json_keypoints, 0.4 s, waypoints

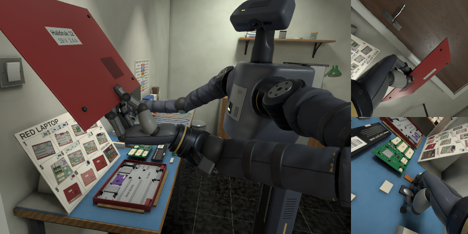R 543 -451 2, 0 0 -100, 24 97 0, 11, tips 17 28 107, 18 64 108, 6 44 67, -10 40 60, -21 39 54. L 482 321 443, 49 -14 86, -87 3 50, 0, tips 15 -41 124, 21 -53 125, 6 -51 125, -12 -49 118, -28 -53 108. Base. Camera 416 723 522, -11 -95 -29, -99 10 4
{"right": {"points": [542.5, -450.9, 122.5, 539.0, -465.7, 2.4, 546.3, -435.3, 2.5], "thumb": [17.4, 27.8, 106.8], "index": [17.8, 64.2, 108.3], "middle": [6.4, 43.9, 67.3], "ring": [-9.9, 39.6, 59.8], "little": [-21.0, 39.3, 54.2]}, "left": {"points": [422.5, 337.4, 340.3, 473.0, 321.3, 448.4, 490.3, 320.8, 438.4], "thumb": [15.4, -41.1, 123.6], "index": [20.7, -53.1, 124.7], "middle": [6.4, -51.2, 125.1], "ring": [-11.7, -48.6, 118.0], "little": [-27.5, -53.2, 108.2]}, "base": [0.0, 0.0, 0.000]}

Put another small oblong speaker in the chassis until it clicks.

{"right": {"points": [544.1, -434.9, 147.5, 542.0, -444.1, 27.4, 546.7, -424.7, 27.5], "thumb": [17.4, 33.2, 104.3], "index": [19.0, 56.9, 105.0], "middle": [6.4, 43.9, 63.3], "ring": [-9.9, 40.2, 58.0], "little": [-21.3, 40.2, 51.5]}, "left": {"points": [421.6, 335.8, 340.4, 473.2, 320.8, 448.2, 490.4, 320.4, 438.1], "thumb": [18.2, -81.0, 98.6], "index": [19.6, -31.0, 112.6], "middle": [5.2, -41.2, 120.1], "ring": [-11.3, -46.3, 116.9]}}
